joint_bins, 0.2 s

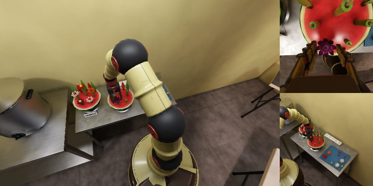R joints 2 16 33 94 0 37 17, 575 -20 178, 0 0 -100, -33 -94 0, 54. Torso joints 299. Camera 37 147 982, 47 -36 -80, -60 -80 0

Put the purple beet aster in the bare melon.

128 131 130 127 128 124 128 104 128
